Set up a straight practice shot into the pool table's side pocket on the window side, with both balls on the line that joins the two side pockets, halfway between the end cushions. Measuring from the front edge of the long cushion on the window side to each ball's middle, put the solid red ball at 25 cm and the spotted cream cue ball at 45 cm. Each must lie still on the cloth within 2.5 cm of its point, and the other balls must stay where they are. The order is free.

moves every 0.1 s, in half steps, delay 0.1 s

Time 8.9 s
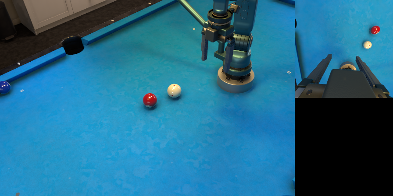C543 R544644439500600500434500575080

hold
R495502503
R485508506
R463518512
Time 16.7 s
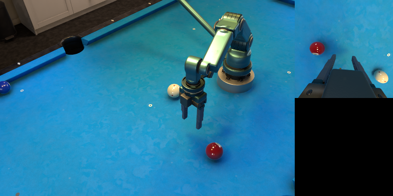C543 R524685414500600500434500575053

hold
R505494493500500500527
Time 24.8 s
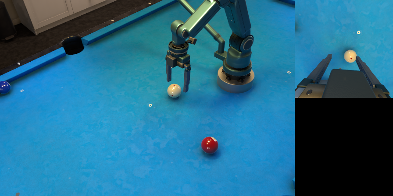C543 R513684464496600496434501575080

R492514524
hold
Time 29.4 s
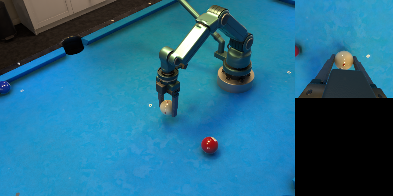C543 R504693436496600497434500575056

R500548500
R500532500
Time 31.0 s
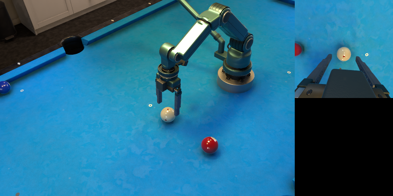C543 R505684436496600496434500575079

R524422517
R521446514
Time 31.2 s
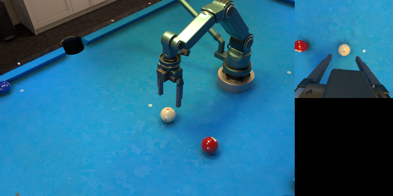C543 R507675438496600496434500575079

hold
R506486504
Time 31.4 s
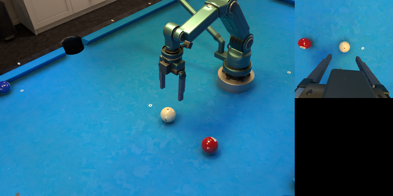C543 R508672439496600496434500575079

hold
hold
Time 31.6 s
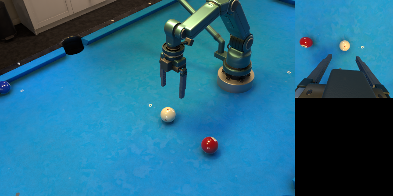C543 R509670439496600497434500575079

hold
hold
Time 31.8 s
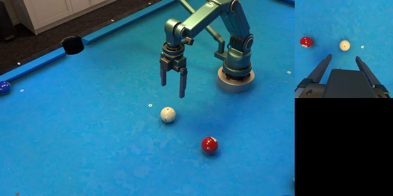C543 R509670439496600497434500575079

hold
hold
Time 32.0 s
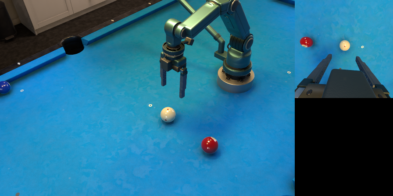C543 R509670439496600497434500575079

hold
hold
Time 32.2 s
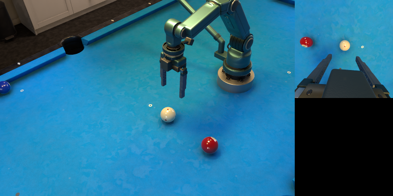C543 R509670439496600497434500575079

hold
hold
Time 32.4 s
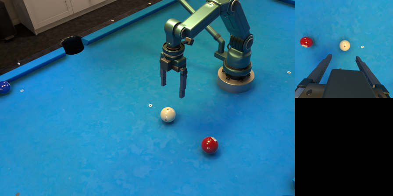C543 R509670439496600497434500575079

hold
hold
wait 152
done
